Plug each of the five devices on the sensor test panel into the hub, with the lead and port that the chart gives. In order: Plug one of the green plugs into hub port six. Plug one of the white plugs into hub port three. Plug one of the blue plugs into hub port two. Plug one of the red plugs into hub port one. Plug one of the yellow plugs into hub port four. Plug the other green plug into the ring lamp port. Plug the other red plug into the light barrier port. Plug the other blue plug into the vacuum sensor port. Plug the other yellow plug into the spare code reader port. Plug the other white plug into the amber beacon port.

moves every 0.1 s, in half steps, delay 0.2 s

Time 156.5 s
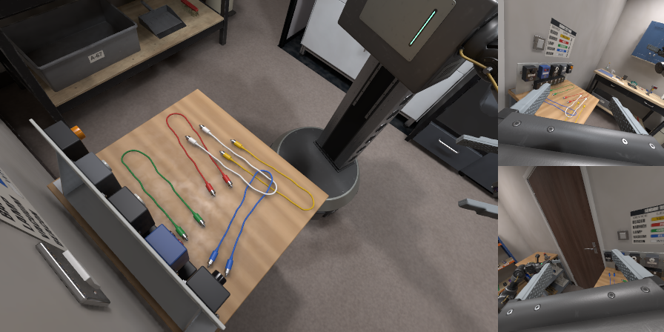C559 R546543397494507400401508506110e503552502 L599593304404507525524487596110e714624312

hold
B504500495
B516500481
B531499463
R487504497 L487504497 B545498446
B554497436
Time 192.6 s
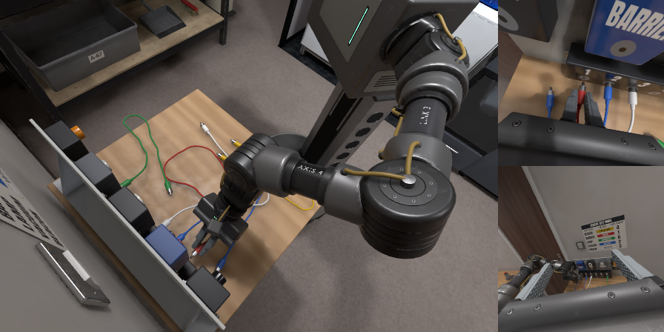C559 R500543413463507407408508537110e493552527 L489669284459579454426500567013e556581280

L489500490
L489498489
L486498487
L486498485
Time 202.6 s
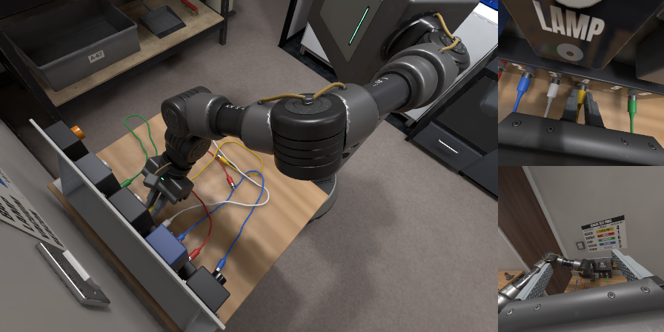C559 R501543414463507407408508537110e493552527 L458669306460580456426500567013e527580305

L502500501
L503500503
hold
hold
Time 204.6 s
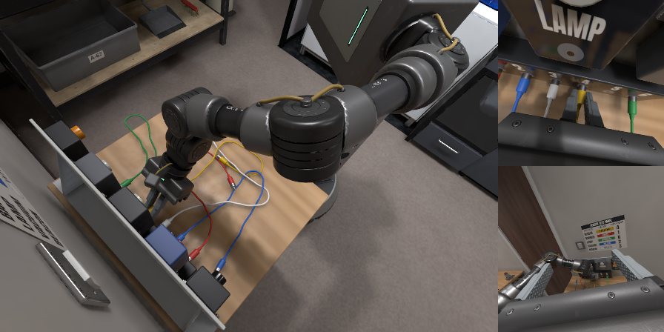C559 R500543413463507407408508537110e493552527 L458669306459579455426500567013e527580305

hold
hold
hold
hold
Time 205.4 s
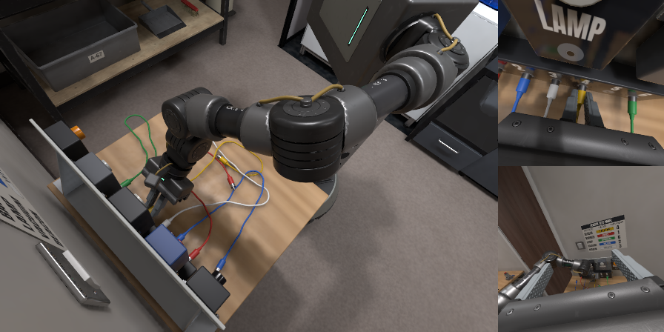C559 R500543413463507407408508537110e493552527 L458669306459579455426500567013e527580305

hold
hold
hold
hold
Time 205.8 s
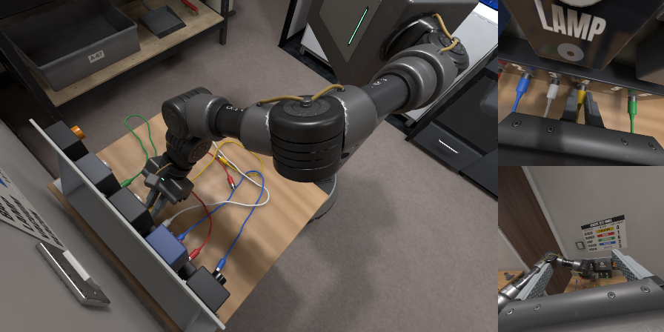C559 R500543413463507407408508537110e493552527 L458669306459579455426500567013e527580305

hold
hold
hold
hold
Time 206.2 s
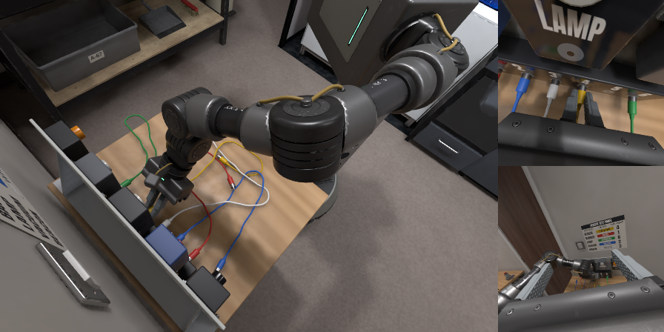C559 R500543413463507407408508537110e493552527 L458669306459579455426500567013e527580305

L503500503500500500521
hold
hold
hold
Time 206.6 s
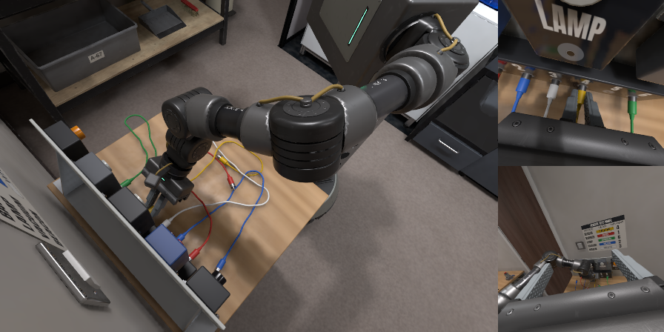C559 R500543413463507407408508537110e493552527 L459669306459579455426500567023e527581305

hold
hold
L505490505
L514472515
L519462526506484498500
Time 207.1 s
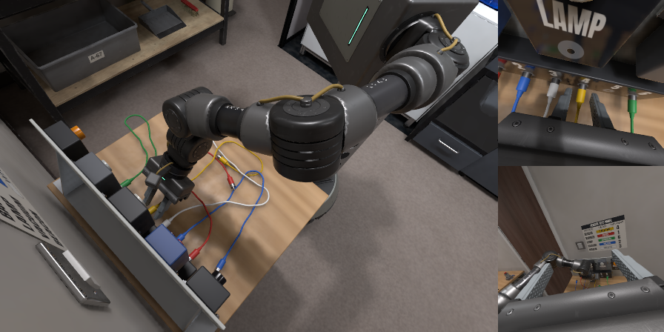C559 R500543413463507407408508537110e493552527 L459669306459579455426500567034e527580305

L517462533518458497500
L512474536528436495500e464470559
L507486535528426495500e458466575
L505494534523422494500e453476587
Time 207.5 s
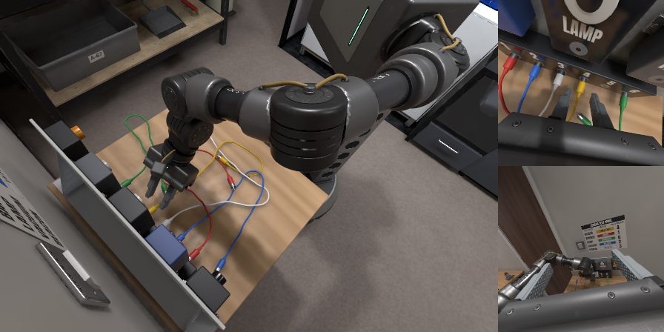C559 R501543413463507407408508537110e493552527 L462662312470584455413495548034e524576310

L504500532519420493500e455490593
L502506529512420492500e455508601
L500512529508420492500e456528611
L499518535504426493500e459552610
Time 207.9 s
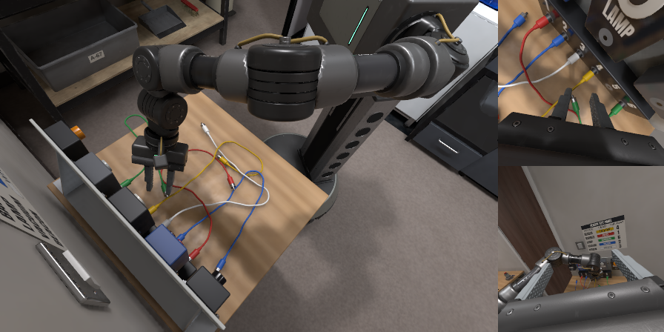C559 R500543413463507407408508537110e493552527 L463662318498591458400496496034e515573328

L500522539500440494500e466562611
L501520533499462496500e479552584
L500510516499482498500
L501502502
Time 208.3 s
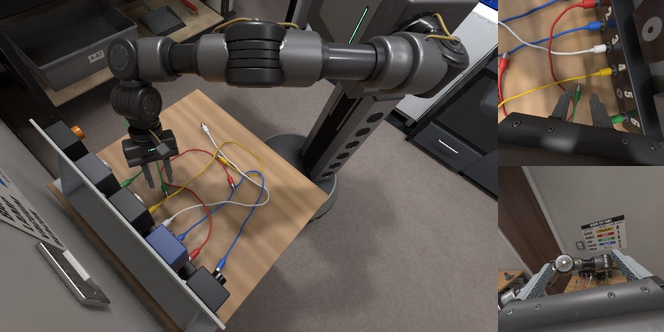C559 R500543414463507407408508537110e493552527 L463666325518591463410500456034e508583348

L501500498
hold
L499502498500502500496
L501512489500504500500
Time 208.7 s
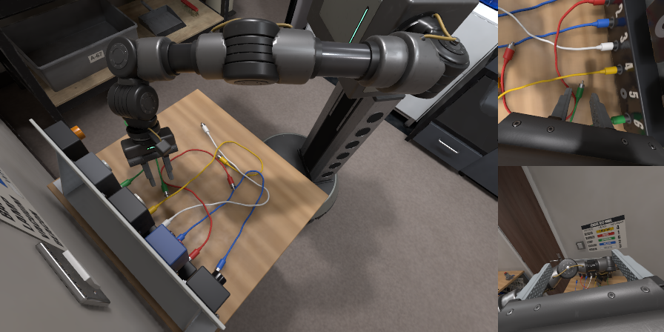C559 R500543413463507407408508537110e493552527 L463666325519591464411500454034e508584350

L504522478500508500500
L505532474500508500500
L503536479501508502500
L501540489
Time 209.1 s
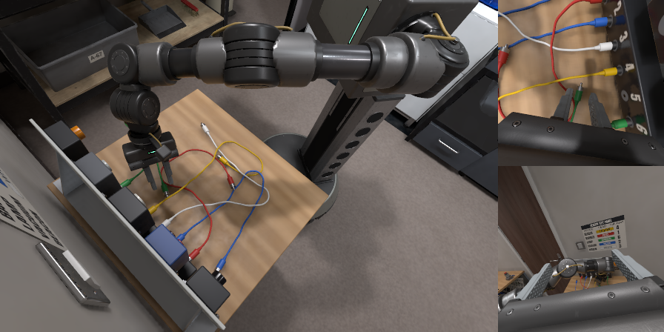C559 R500543414463507407408508537110e493552527 L463670322518591463409500457030e508585346

L498538501
L493526514
L491512521
L492502517
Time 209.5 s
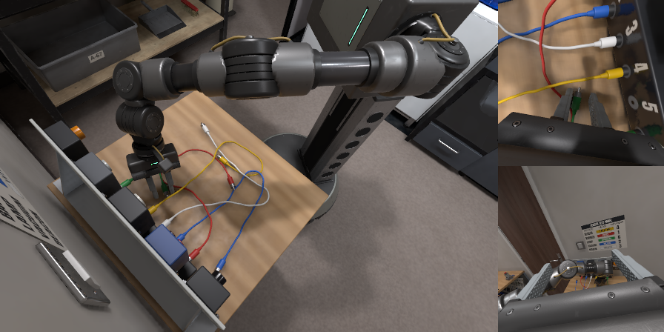C559 R500543413463507407408508537110e493552527 L463677322516591463409500459030e508590346

hold
hold
hold
hold
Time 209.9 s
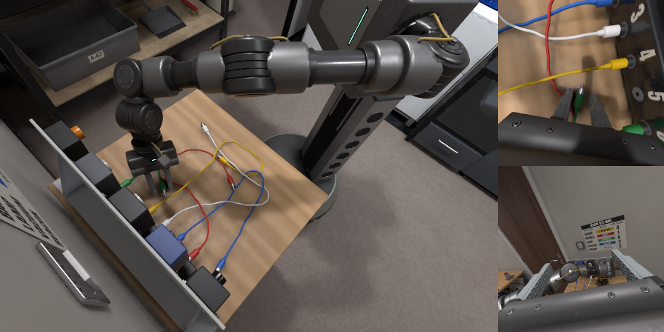C559 R500543414463507407408508537110e493552527 L462677324516591463409500459030e508592349

hold
hold
hold
hold
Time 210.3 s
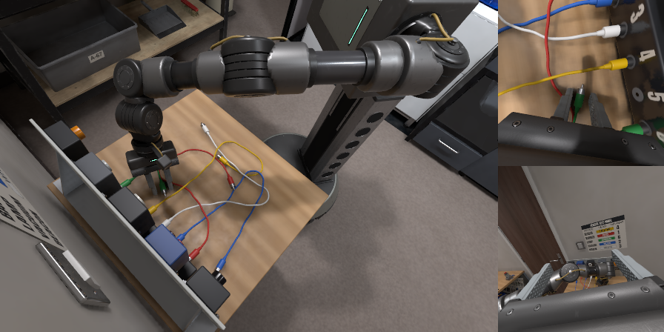C559 R500543414463507407408508537110e493552527 L462677324516591463409500459030e508592349

hold
hold
hold
hold
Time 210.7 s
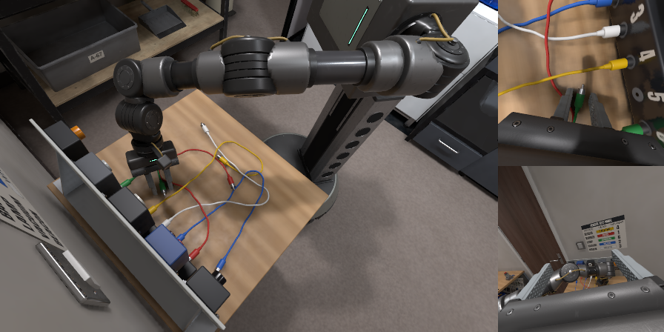C559 R500543413463507407408508537110e493552527 L462677324516591463409500459030e508592349

hold
hold
hold
hold
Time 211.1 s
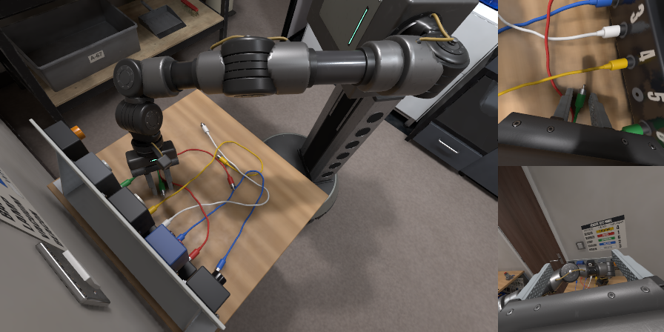C559 R500543413463507407408508537110e493552527 L462677324516591463409500459030e508592349

hold
hold
hold
hold
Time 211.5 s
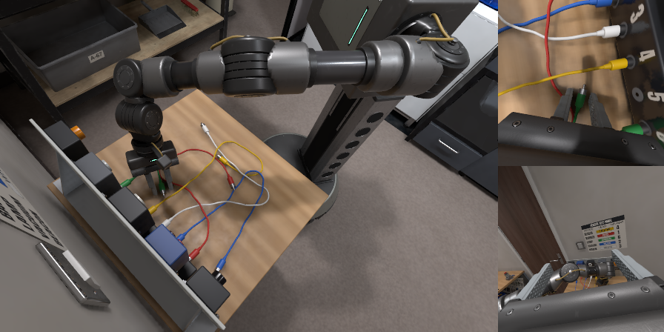C559 R500543413463507407408508537110e493552527 L462677324516591463409500459030e508592349

hold
hold
hold
hold
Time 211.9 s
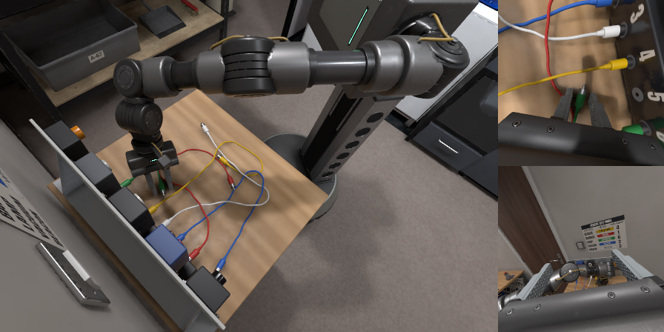C559 R500543413463507407408508537110e493552527 L462677324516591463409500459030e508592349

hold
L500500506500504500500
L497502513499508498470
hold
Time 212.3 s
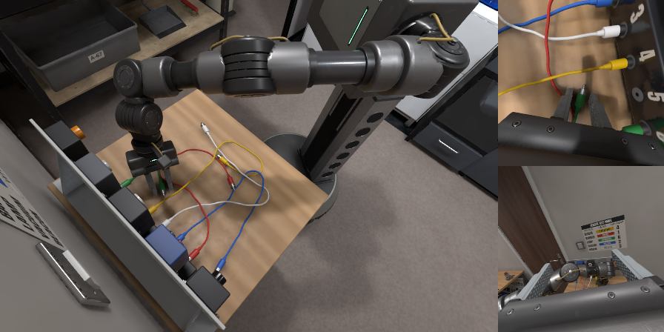C559 R500543413463507407408508537110e493552527 L462678324516591463408500460030e508591349

hold
hold
hold
hold
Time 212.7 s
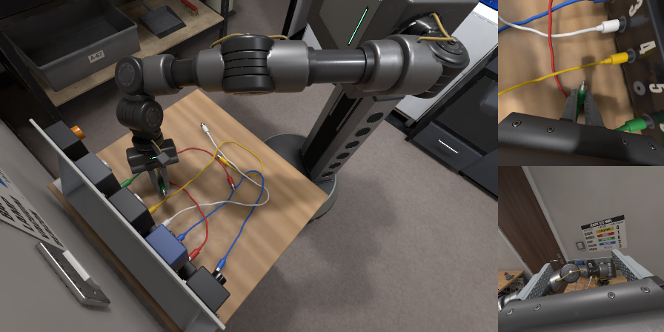C559 R500543414463507407408508537110e493552527 L462678325516591462407500463014e508592350

hold
hold
hold
hold
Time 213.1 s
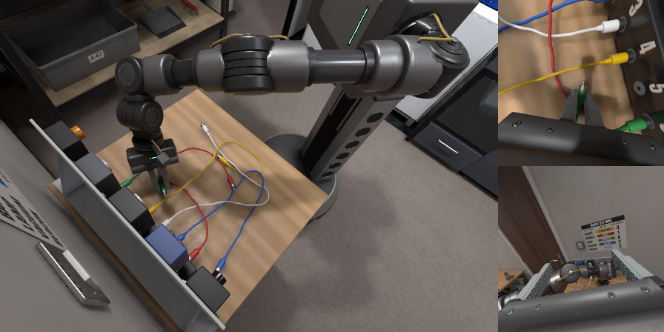C559 R500543413463507407408508537110e493552527 L462678325516591462407500463014e508592350

hold
hold
L506478500
L514454498502506499500
L519430493506530500500
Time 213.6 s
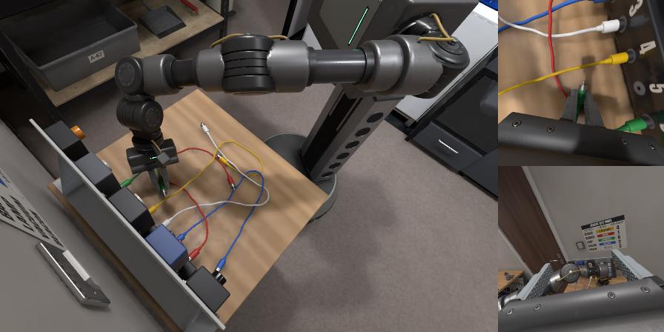C559 R500543413463507407408508537110e493552527 L462677326516591462407500463014e508591350

L522426490509556502500
L524426487509574502500
L522434484508580500500
L523442479504580501500
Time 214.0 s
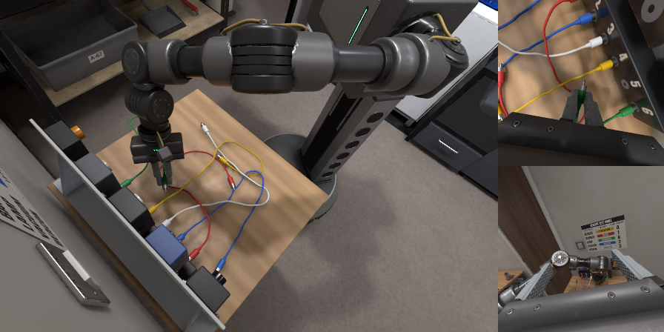C559 R500543413463507407407508537110e493552527 L466663324503593463400500493014e514571331

L522448473501580502500
L523450461495580503500e572454406
L517454450492574502500e574476405
L501464442495552503500e558496424
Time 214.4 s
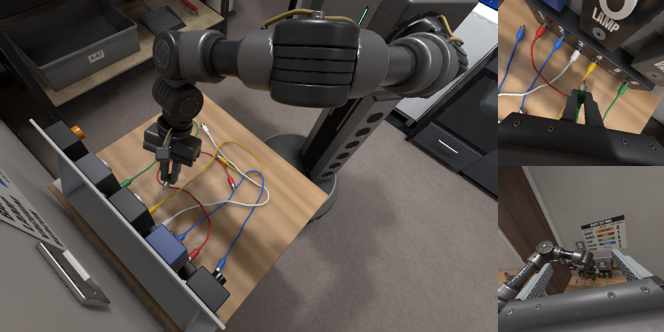C559 R500543414463507407407508537110e493552527 L470652319482593467412500547014e527558313

L482478443496528501500e536514449
L472490452e514522474
L474498466e501520489
L483502482e498508499
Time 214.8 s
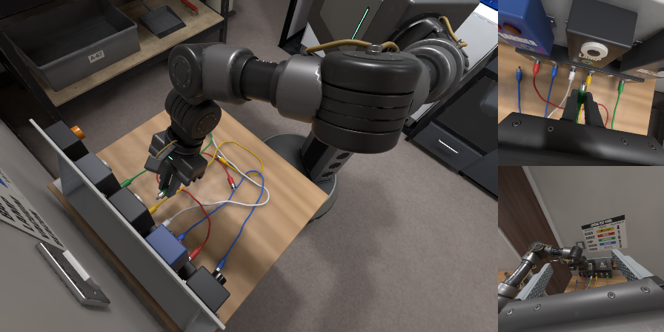C559 R501543413463507407408508537110e493552527 L468647308473592470426500567014e535559302

hold
hold
hold
hold
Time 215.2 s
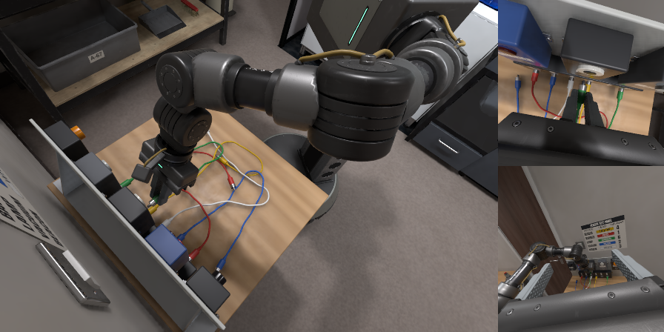C559 R500543413463507407408508537110e493552527 L466647305473591470426500567014e535560302

hold
hold
L498496494
L494496491
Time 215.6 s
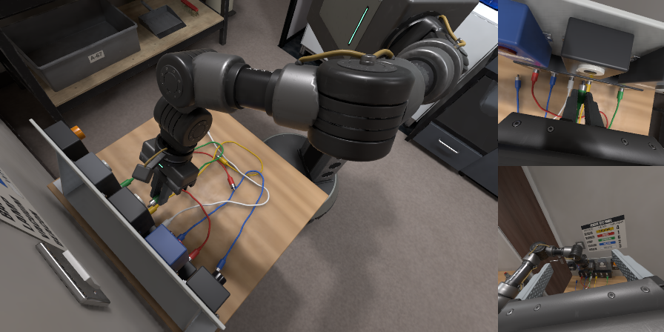C559 R500543413463507407408508537110e493552527 L466647306473591470426500567014e535560302

L491496488
L488500487
L488500485
L485498483
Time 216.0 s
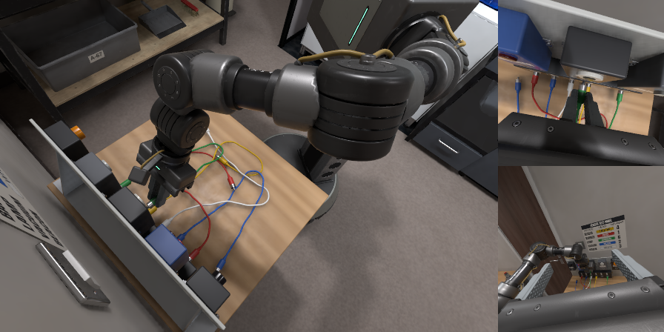C559 R500543413463507407408508537110e493552527 L465647304474592470426500567014e534560302

L486500485499500502500
L486500485
hold
hold
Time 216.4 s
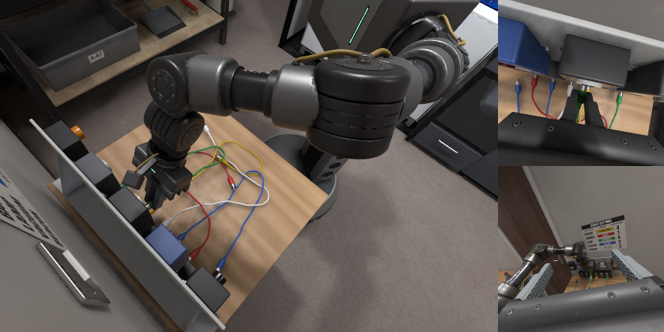C559 R501543414463507407408508537110e493552527 L464647302474592471426500567014e534561302

L497498497
L502498501
L503498503
hold
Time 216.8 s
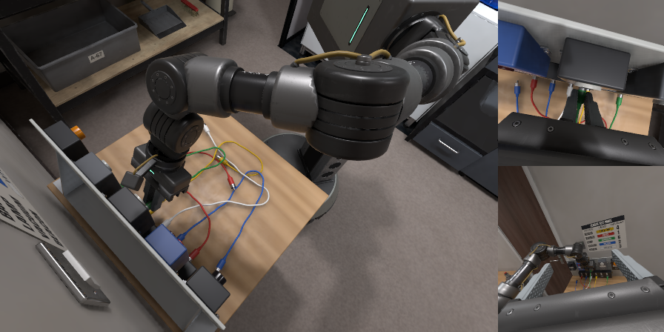C559 R500543414463507407408508537110e493552527 L463647302473592470426500567014e534561302

L503498503
hold
hold
L502498499
hold
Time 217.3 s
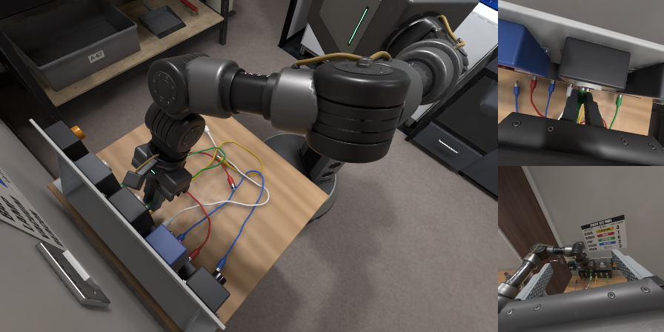C559 R500543413463507407408508537110e493552527 L463647302473591470426500567014e534561302

hold
hold
L501498502500500500520
hold
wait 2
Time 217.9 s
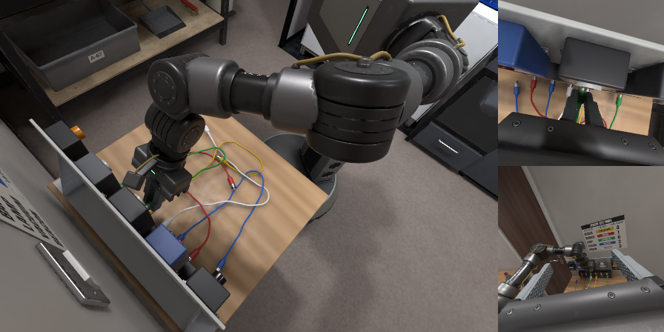C559 R500543413463507407408508537110e493552527 L463647302473591470426500567019e534561302

hold
L508488508
L522474521
L541464537499490498500
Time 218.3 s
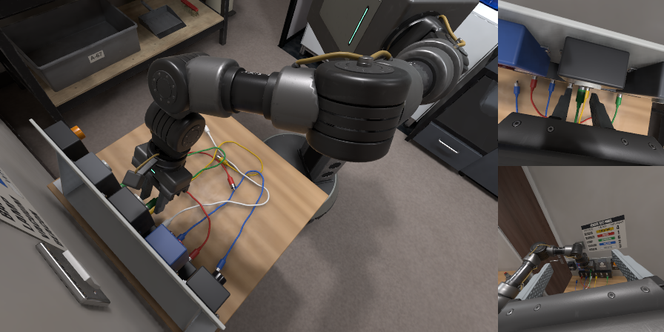C559 R500543413463507407408508537110e493552527 L464646303473591470426500567034e535560302

L559466548499478496500
L571476557497460497500e488454540
L582486565495448495500e478438566
L591496567490436494500e465434594
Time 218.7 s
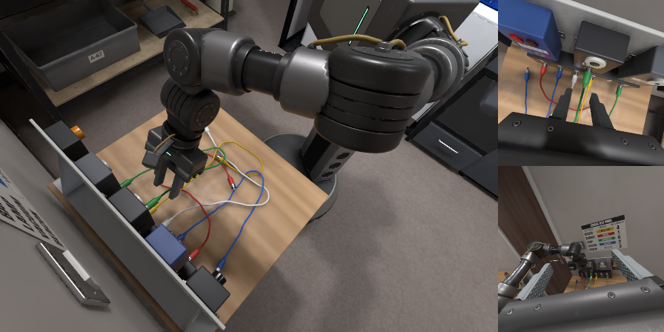C559 R501543413463507407408508537110e493552527 L474640311478591466418501557034e535554304

L595502568488428495500e461442608
L592518564485426498500e454466614
L586536560482426501500e449494609
L574558551480432501500e443530594
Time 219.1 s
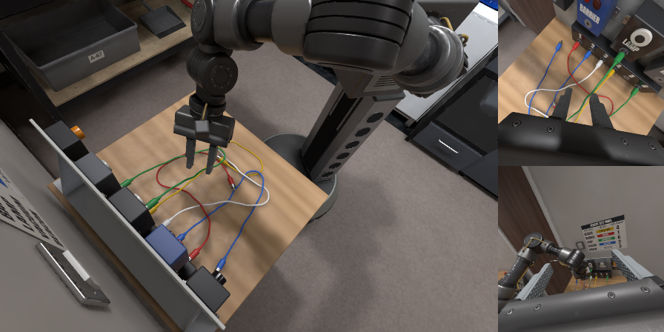C559 R500543414463507407408508537110e493552527 L491640324498589454401505515034e528543323

L557572541480440501500e443550588
L539576529482452501500e450560569
L528572519484464502500e458564553
L523562515490476503500e470558529
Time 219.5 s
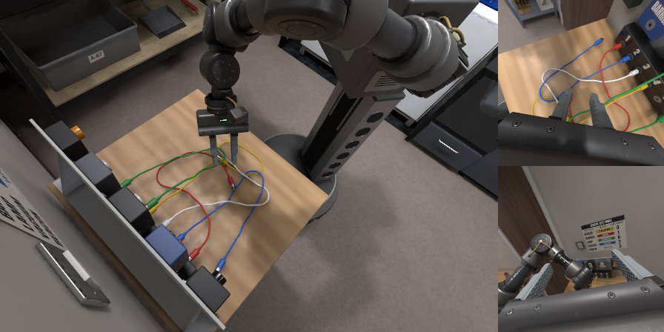C559 R500543413463507407408508537110e493552527 L503653333517582445404503474034e518551340

L518552512494486502500
L510534508
L505516503498498501500
hold
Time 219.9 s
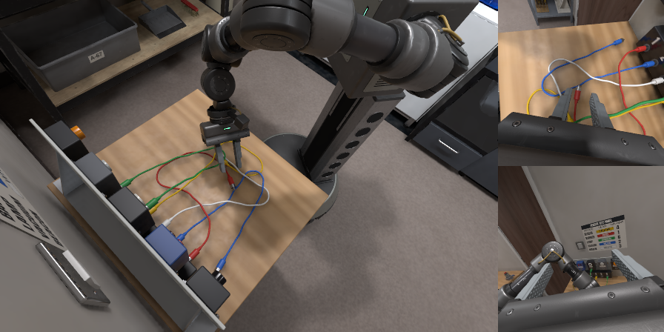C559 R500543413463507407408508537110e493552527 L506663335523579443407500463034e513560345

hold
L500520494502500499496
L499544488
L498556484
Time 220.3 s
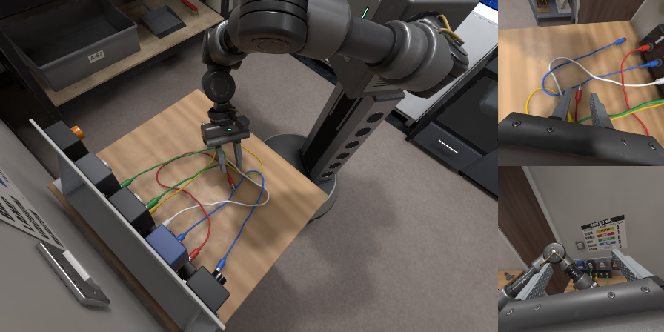C559 R500543414463507407408508537110e493552527 L506665335523579443407500462033e513562345

L498552486
L501540489500500500500
L505528495500500500490
L506514500
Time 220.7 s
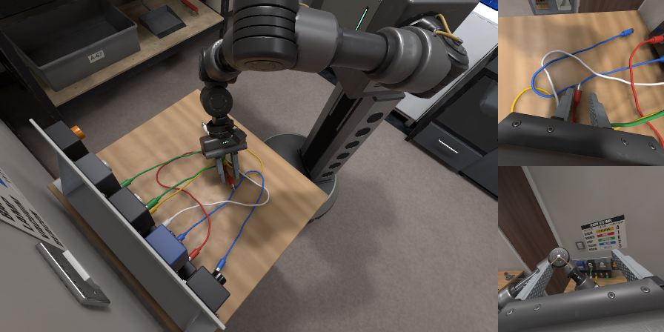C559 R500543413463507407408508537110e493552527 L506675332523579444407500462030e511570343

L507506502
L507500502
hold
hold
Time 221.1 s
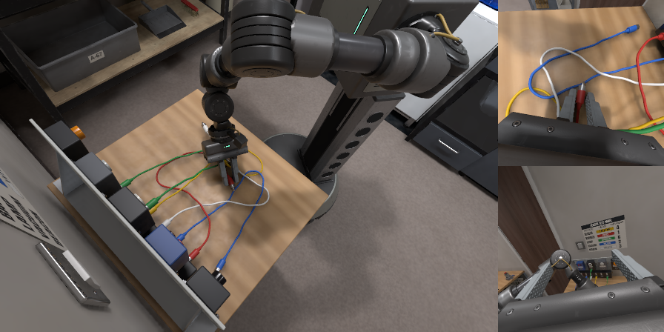C559 R500543413463507407408508537110e493552527 L507677332523579444407500462020e511572343

L500500500500500500480
hold
hold
hold
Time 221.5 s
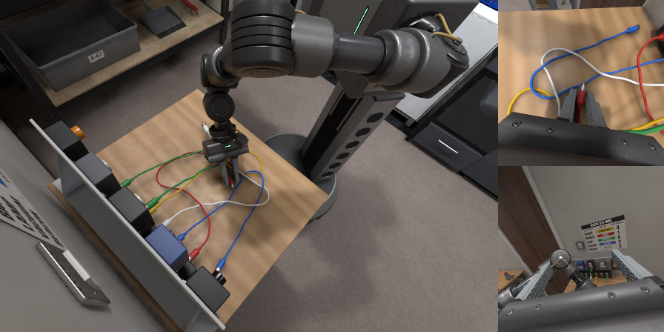C559 R500543413463507407408508537110e493552527 L508677332523579444407500462014e511572343

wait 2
L492484510
L486464516500502500500
L483436505502510499500e513440503
L486420479506522500500e527416478
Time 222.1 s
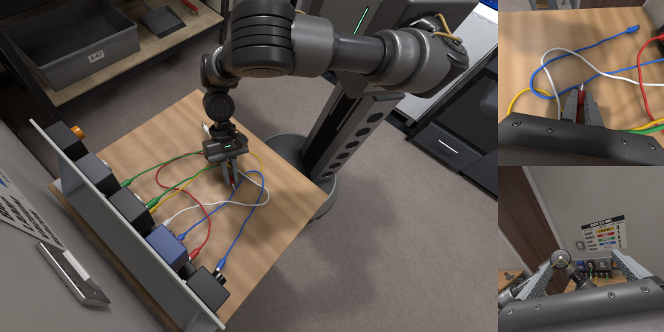C559 R500543413463507407408508537110e493552527 L507675333523579444407500462014e511570344

L482414447511544501500
L478422425511564501500
L475440414509576502500e566434393
L471452408505580503500e575460372
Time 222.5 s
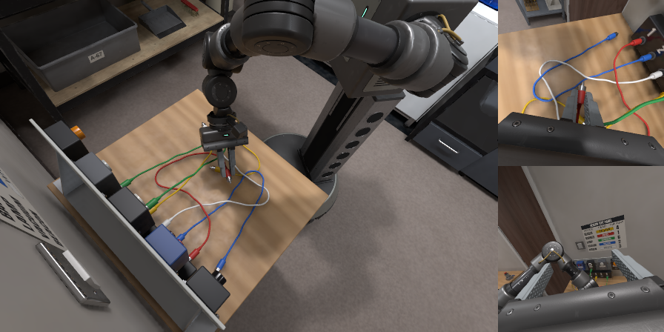C559 R500543414463507407408508537110e493552527 L503660328511582444402501482014e518552336

L471462406499582504500e587490352
L468464403495582505500e603510344
L466468406491572506500e610530348
L463474410489558507500e609550365
